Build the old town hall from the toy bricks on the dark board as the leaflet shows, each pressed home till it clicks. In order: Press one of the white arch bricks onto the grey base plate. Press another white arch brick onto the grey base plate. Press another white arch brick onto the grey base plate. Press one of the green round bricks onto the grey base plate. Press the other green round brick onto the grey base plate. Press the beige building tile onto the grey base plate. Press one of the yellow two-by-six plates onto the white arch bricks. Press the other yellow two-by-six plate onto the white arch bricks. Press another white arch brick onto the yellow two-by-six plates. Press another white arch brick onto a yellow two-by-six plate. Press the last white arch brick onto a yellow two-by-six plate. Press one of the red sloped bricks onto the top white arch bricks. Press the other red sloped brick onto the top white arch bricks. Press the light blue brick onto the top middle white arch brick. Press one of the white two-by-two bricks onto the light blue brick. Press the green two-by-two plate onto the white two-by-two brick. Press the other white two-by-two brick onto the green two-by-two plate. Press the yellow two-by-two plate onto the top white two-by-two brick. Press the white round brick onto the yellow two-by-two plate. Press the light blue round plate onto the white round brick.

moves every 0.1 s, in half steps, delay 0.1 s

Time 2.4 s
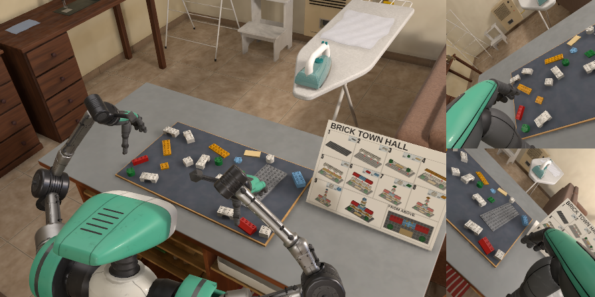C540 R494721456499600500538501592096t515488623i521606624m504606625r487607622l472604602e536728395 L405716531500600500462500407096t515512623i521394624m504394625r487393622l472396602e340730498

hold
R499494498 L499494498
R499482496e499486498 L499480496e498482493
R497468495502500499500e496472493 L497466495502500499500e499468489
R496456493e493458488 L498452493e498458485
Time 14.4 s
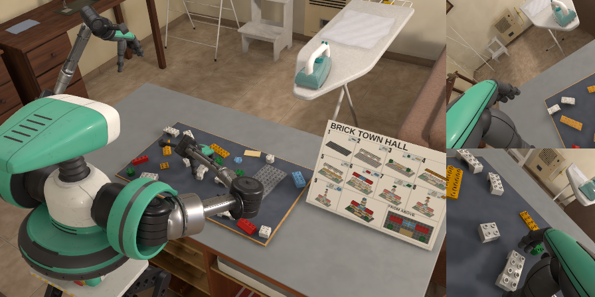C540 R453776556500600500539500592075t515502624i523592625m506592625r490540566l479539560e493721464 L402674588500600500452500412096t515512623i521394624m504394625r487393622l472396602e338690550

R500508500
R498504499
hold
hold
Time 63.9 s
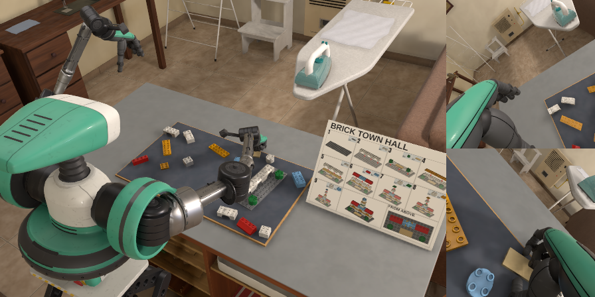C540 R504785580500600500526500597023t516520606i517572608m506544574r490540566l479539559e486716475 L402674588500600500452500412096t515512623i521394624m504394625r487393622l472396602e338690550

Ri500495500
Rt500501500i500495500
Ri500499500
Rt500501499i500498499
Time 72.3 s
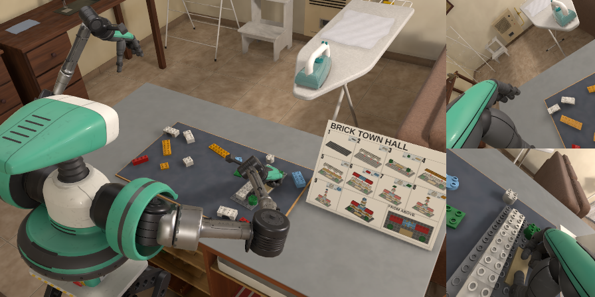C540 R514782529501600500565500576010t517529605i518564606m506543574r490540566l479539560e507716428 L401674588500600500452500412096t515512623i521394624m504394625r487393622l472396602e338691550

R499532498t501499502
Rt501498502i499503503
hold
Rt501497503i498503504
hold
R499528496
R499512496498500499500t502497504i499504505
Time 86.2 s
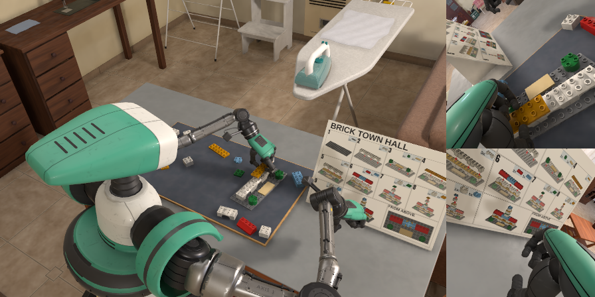C540 R568761465500600500588500547019t517523606i517570608m506543574r490540566l479539560e527710370 L511773547498600498425500566016t518475607i517433608m506455563r490457556l478458551e421732532

L502508499
L500506500
L498506499
hold
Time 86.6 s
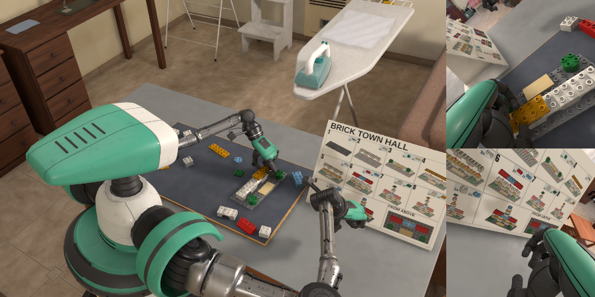C540 R568761465500600499588500547019t517523606i517570608m506543574r490540566l479539560e527710370 L512776546493600495426498568016t518475607i517433608m506455563r490457556l478458551e426730531

L500502500
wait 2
L500500500t500497499i501504499
L500496500t500501500i500501500
L500486500i500499500
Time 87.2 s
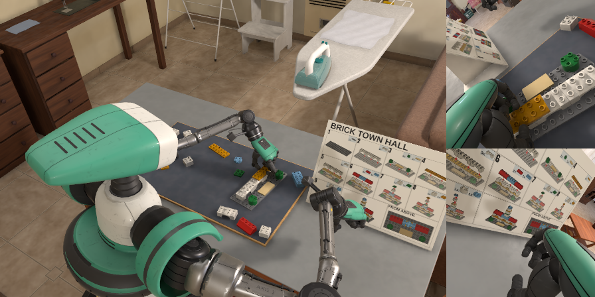C540 R568761465500600500588500547019t517523606i517570608m506543574r490540566l479539560e527710370 L512776546493600495426498568016t518475607i517432608m506455563r490457556l478458551e425730531

L500476500501500498500t500502500i500498500
L498480501505502491500t500503500i500496500m500500501
L498492501510502486500t499504500i499495500m500501505r500500503l500500503
L498498501507500490500m500500506r500501504l501502505
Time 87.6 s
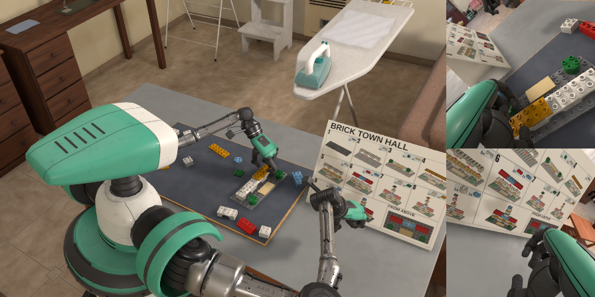C540 R568761464500600500588500547019t517523606i517570608m506543574r490540566l479539560e527710370 L512773547497600497427500568020t518478607i517430608m506456563r490457556l478458551e424730532

Lm500500506r500502507l501503506
Lm500500506r500501504l501502504
Lt500497500i500503500m500501505r500502505l500501504
L501500498t501491500i501509500
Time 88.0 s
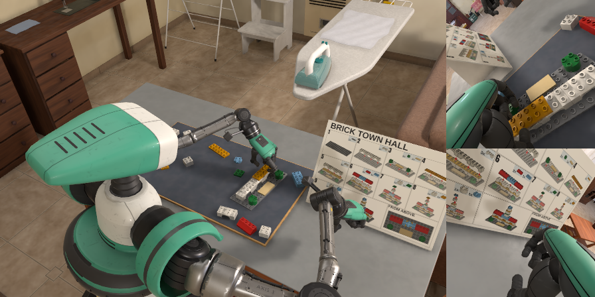C540 R568761465500600500588500547019t517523606i517570608m506543574r490540566l479539560e527710370 L512772547500600499427501568023t517480607i516427608m506456572r490459563l479461558e421733532

Lt501490500i501507500r500501503
Lt500498499i500502499r500499500l501500500
Lt499504500i500502500r500500501
Lt500499500i501505500
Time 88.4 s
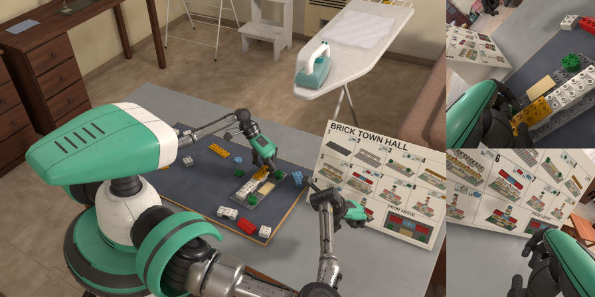C540 R568761465500600500588500547019t517523606i517570608m506543574r490540566l479539560e527710370 L512773547500600499427501568012t517472606i517433607m506457574r490460565l479461560e421733532

Lt500498500
Lt500496500
Lt500496500
hold
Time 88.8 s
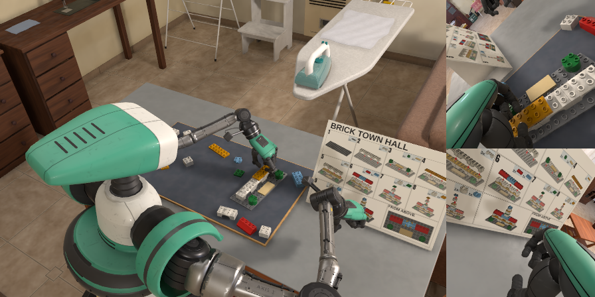C540 R568761465500600500588500547019t517523606i517570608m506543574r490540566l479539560e527710370 L512773547500600499427501568008t517471606i518438608m506457574r490460566l479461559e421733532

Lt501500500
Lt500499499i500503499r500499499
L500500500t500499500i499500500
L500504500t500499500i500501500
L500506500t500499500i500499500
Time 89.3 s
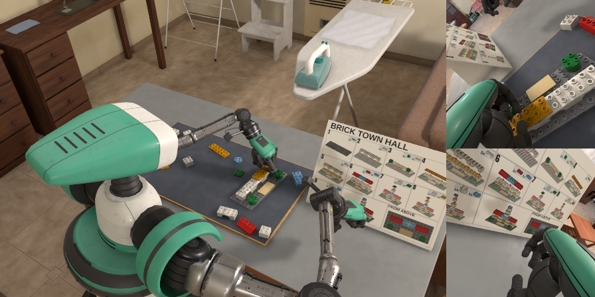C540 R568761465500600500588500547019t517523606i517570608m506543574r490540566l479539560e527710370 L512773547500600499427501568005t517468606i518439607m506457574r490459566l479461559e421733532

L500506500r500500501
hold
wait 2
L500502500
L500510500
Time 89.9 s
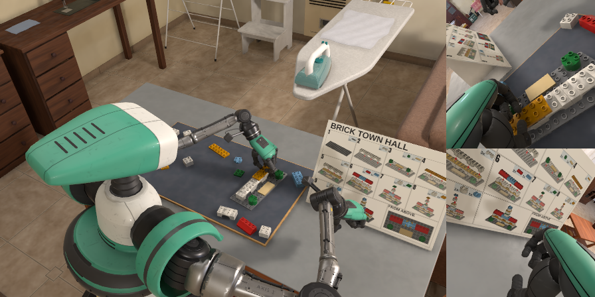C540 R568761465500600500588500547019t517523606i517570608m506543574r490540566l479539560e527710370 L512774547500600499427501568004t517467606i518439607m506457574r490460566l479461559e421733532

L500518500
L500524500i500500501
L499528502
L499534502
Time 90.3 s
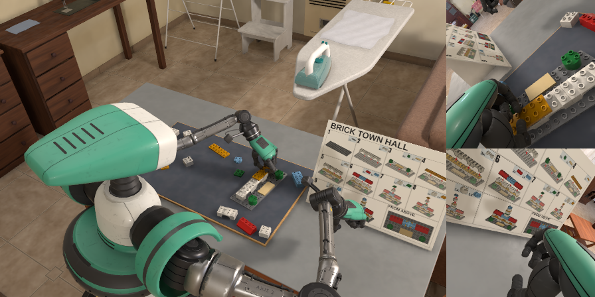C540 R568761464501600500588500547019t517523606i517570608m506543574r490540566l479539560e527710370 L512774547501600500427501568003t517466604i518439606m506457574r490460566l479461559e422733531

L499538502t501498501i500501501m500500499r500500498l500500499
L499538502t501497500i500502500m500500497r500500497l500500497
L498540501i500502501l501500497
L497540503m500500497r500500497
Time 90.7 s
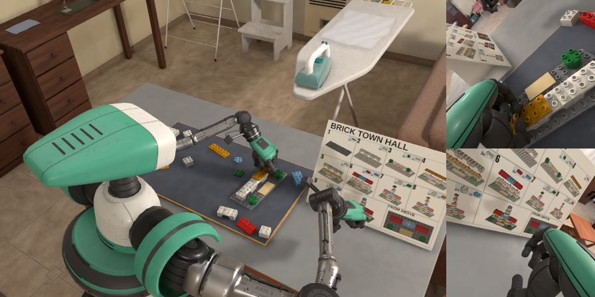C540 R568761464501600500588500547019t517523606i517570608m506543574r490540566l479539560e527710370 L513775547502600500427501568000t518464602i519441604m506457572r490460565l479461558e422733531

L497540503m500500497r500500497l501499498
L494540505
L494540505t500501505m500500497r500500497l500500498
Lt500502505m500500497l500500498
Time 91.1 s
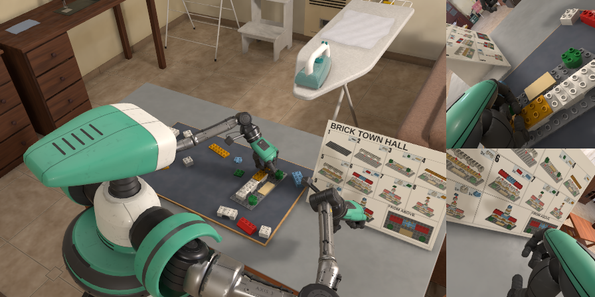C540 R568761464501600500588500547019t517523606i517570608m506543574r490540566l479539560e527710370 L513776546502600500427502568000t518462600i519442603m506457569r490460561l479460555e422733531

L494540505i499499504m500500497r500499497
Lt500503505m500499498l500499499
Lm500499500r499498499
L494526505499500504500t500504505i499498504m500499501r499499501l500499501
L493498504499500502500t500505505i499497504m500500502r500500502l500500502
